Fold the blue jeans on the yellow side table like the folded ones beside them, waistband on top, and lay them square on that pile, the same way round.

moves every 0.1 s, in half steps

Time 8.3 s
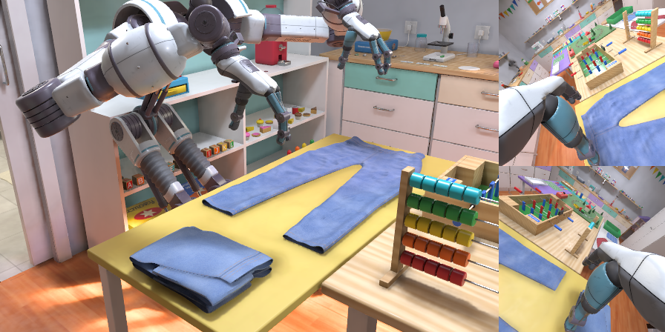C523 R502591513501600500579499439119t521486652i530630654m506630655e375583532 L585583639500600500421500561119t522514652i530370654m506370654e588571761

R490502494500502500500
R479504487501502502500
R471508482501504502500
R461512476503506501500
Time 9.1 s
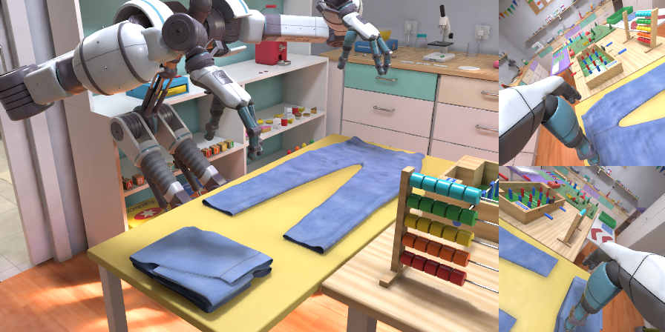C523 R486595503498600503575503434119t521486652i530630654m506630655e359574537 L585583639500600500421500561119t522514652i530370654m506370654e588571761

R427518454504510502500
R422518453505510504500
R418520450505510504500
R414522448505510504500
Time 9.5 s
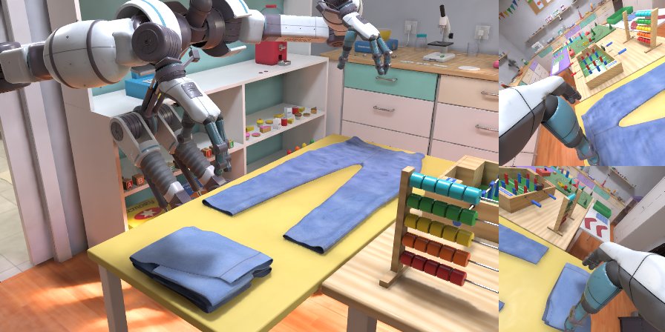C523 R469600492496600506570507429119t521486652i530630654m506630655e346560543 L585583639500600500421500561119t522514652i530370654m506370654e588571761

R413522446505510504500
R411522445502512503500
R411522445502512503500e466434533
R412522447505512504500e471448530
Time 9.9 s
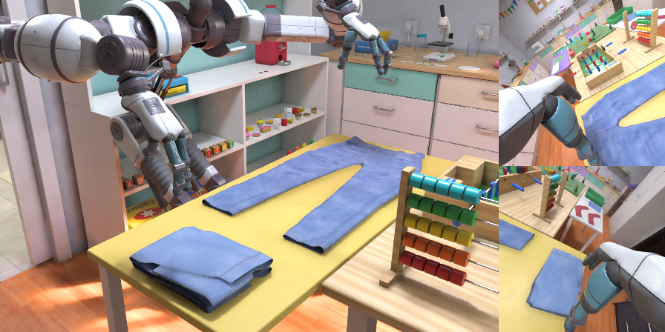C523 R450604481494599510563511423119t521486652i530630654m506630655e337544550 L585583639500600500421500561119t522514652i530370654m506370654e588571761

R413524446505510504500e479462524
R413522446505510504500e483470519
R417522449503510505500
R421520451503510505500
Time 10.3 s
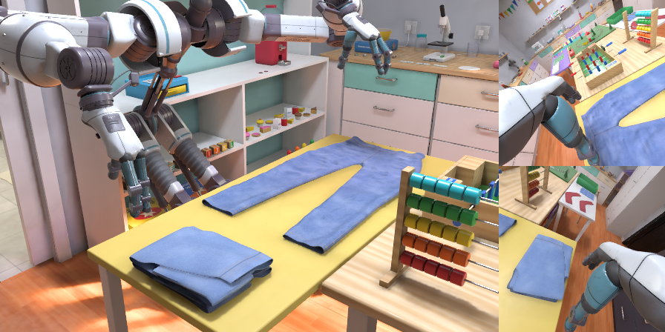C523 R433609470492599513557516419119t521486652i530630654m506630655e333537555 L585583639500600500421500561119t522514652i530370654m506370654e588571761

R426522455502510503500
R429518458502510503500
R436516461502508503500
R442514464502508503500
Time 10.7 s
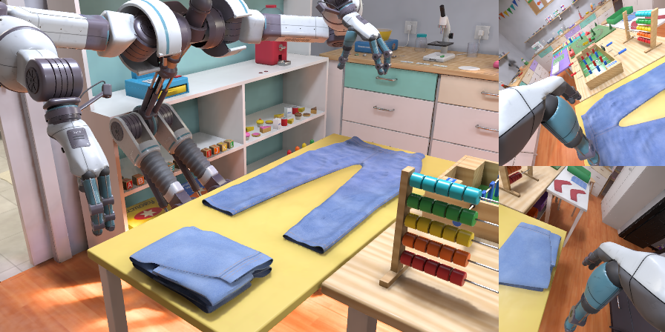C523 R418613462491598516552518416119t521486652i530630654m506630655e332534556 L585583639500600500421500561119t522514652i530370654m506370654e588571761

R449514467502506503500
R457512474502506503500
R466510481
R476506486501502502500
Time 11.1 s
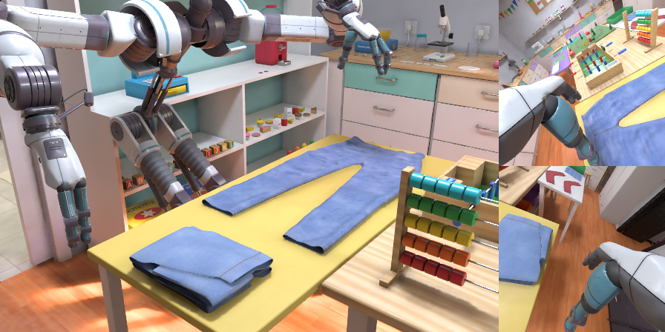C523 R410615457490598518548520415119t521486652i530630654m506630655e332534556 L585583639500600500421500561119t522514652i530370654m506370654e588571761

R485502490
R495502496500502500500
R499502498
R500500500
hold
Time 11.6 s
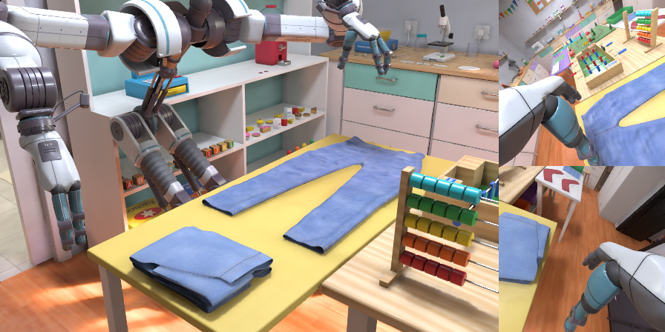C523 R408615456490598518547521414119t521486652i530630654m506630655e332534556 L585583639500600500421500561119t522514652i530370654m506370654e588571761

hold
R504500502 L502502499
R509500504 L503504498
R519500505498498501500t500504501i500498501m500499500 L510506497t500499500i500501500m500501500
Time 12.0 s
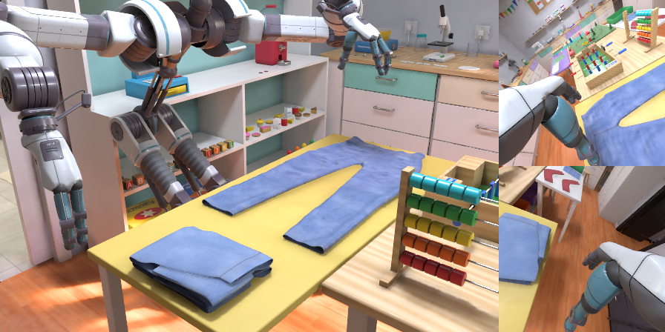C523 R410615456490598518547521414119t521486652i530630654m506630655e332534556 L586584639500600500421500561119t522514652i530370654m506370654e588571761

R527500507t500501500i500499500 L513508495m500502500
R535500512499498498500t500503501i500498501m500499500 L517512493t500495501i500503501m500503500
R543500514499496498500i500498500m500498500 L518514492t500498501m500503500
R551502517499496498500t500503501i500497501m500499500e507522489 L523516491500502500500
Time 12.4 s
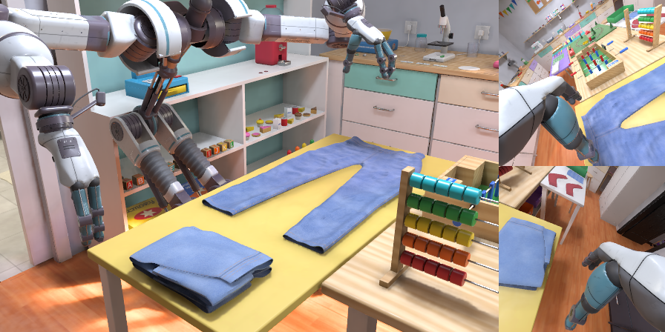C523 R418615459490598517550519415117t521490653i530626654m506629654e333536555 L589586637500600500421500561117t522510653i530373655m506373654e588572761

R558504520497496499500m500499500e506526490 L526520489t500498500i500502500
R563502521496494498500t500502500i500498500m500496500 L530524487t500496501i500501500
R569500523496494498500t500504501i500497501m500498500 L531526486t500492502i500503501m500502500
R574504524498494497500t499500500i500500499 L533528485t500498500i500502500m500503500
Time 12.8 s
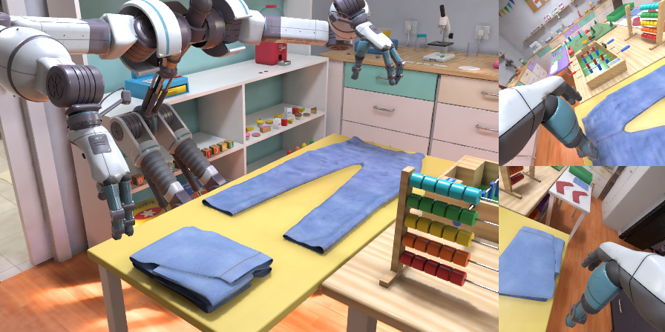C523 R431616463491599514553517417111t521493654i530624655m506626654e335541552 L596591635499600501422499562110t522505654i530375655m506374654e588574760

R581506527498494497500t500503500i500497500m500497500 L533530485499502498500t500497500m500501500
R583506528498494497500m500495500 L535534484t500489501i500507501m500503500
R586506529496492498500i500496500m500495500 L538536485t499500499i500499499m500503500
R589506530496492498500t500503500i500496500m500495500 L537536483t499499499i500502499m500505500
